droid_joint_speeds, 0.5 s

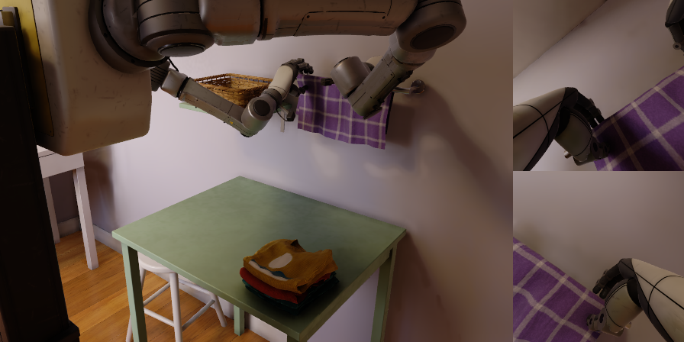R joints 80 56 -107 91 -19 -55 132, 833 -221 441, 73 0 -68, 68 0 73, 38, tips 14 24 134, 25 78 136, 7 78 135, -11 78 131. L joints 63 25 -89 62 -55 -76 133, 832 29 437, 98 0 -18, -18 0 -98, 34, tips 15 -26 134, 25 -76 135, 7 -76 135, -11 -76 131. Torso joints 907. Base. Camera -317 -717 662, 72 59 -36, 64 -77 0

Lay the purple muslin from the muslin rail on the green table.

[-0.22, -0.15, 0.02, -0.28, -0.66, -0.43, 0.39, 0.64, 0.000, 0.000, 0.000, 0.000, 0.000, 0.000, 0.000, 0.000, 0.000, 0.000, 0.000, 0.000, 0.00, 0.00, 0.00, 0.01, 0.00, 0.00, -0.01, 0.67, 0.000, 0.000, 0.000, 0.000, 0.000, 0.000, 0.000, 0.000, 0.000, 0.000, 0.000, 0.000, -0.002, 0.000, 0.000, 0.000]
